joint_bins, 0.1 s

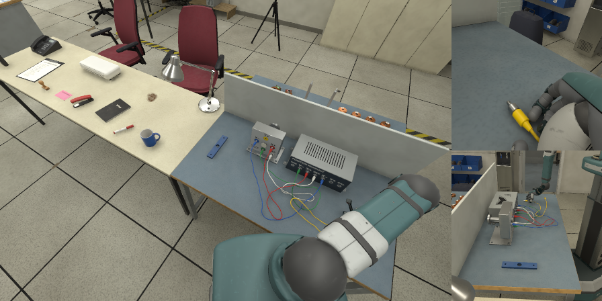R joints 62 87 91 -40 47, 350 -462 0, 50 0 -86, -13 -99 -7, 17, tips 17 25 106, 17 69 107, 6 44 74. Torso joints 867. Base. Camera 13 172 1010, 59 -1 -81, -1 -100 0

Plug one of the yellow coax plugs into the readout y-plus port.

128 128 128 129 127 45 128 128 128 128 128 128 128 128 128 128 128 128 128
